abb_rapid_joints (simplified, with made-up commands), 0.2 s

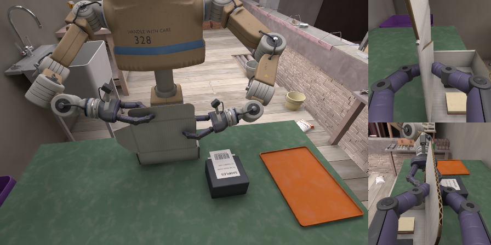R joints 59 26 -47 71 -60 28 127, 478 -33 254, 3 97 -23, 100 -4 -1, 0, tips 0 -6 145, 0 7 146. L joints 66 35 -92 68 -14 49 143, 470 71 164, 3 -98 -22, -100 -3 0, 3, tips 0 9 140, 0 -11 141. Torso joints 534. Base. Camera 940 49 615, -75 3 -66, 9 99 -5
T_ROB_R: MoveAbsJ [58.9,26.5,-47.1,70.9,-60.3,27.8,127.4], v10, fine, tool0;
T_ROB_R: g_MoveTo 0.0;
T_ROB_R: Set_thumb [0.0,-5.5,145.0];
T_ROB_R: Set_index [0.0,7.2,146.0];
T_ROB_L: MoveAbsJ [65.7,34.5,-91.7,67.8,-13.8,48.9,143.3], v10, fine, tool0;
T_ROB_L: g_MoveTo 2.7;
T_ROB_L: Set_thumb [0.0,8.7,140.2];
T_ROB_L: Set_index [0.0,-10.6,140.8];
Set_torso [534.5];
Set_base [0.0,0.0,0.0];

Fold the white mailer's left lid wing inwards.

T_ROB_R: MoveAbsJ [58.6,26.3,-48.0,70.0,-60.6,27.4,126.9], v50, fine, tool0;
T_ROB_R: Set_thumb [0.0,17.3,130.1];
T_ROB_R: Set_index [0.0,-28.7,122.2];
T_ROB_L: MoveAbsJ [65.9,33.5,-91.6,66.4,-13.9,49.2,143.4], v30, fine, tool0;
T_ROB_L: g_MoveTo 0.0;
T_ROB_L: Set_thumb [0.0,-4.7,134.6];
T_ROB_L: Set_index [0.0,12.7,130.5];
Set_base [0.0,0.1,0.0];
